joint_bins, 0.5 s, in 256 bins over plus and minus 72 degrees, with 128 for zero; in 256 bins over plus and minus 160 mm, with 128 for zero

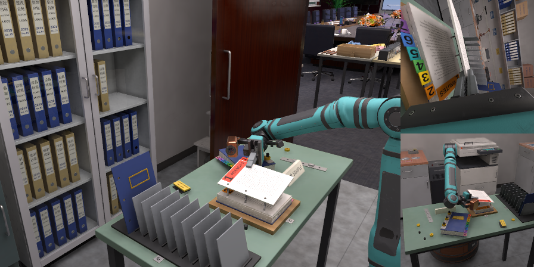R joints 0 0 118 64 109 -33, 507 187 117, -48 85 -22, -6 22 97, 4. Base. Camera -248 1011 695, 72 -58 -38, -62 -78 0

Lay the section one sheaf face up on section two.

128 129 129 125 125 126 0 128 128 128
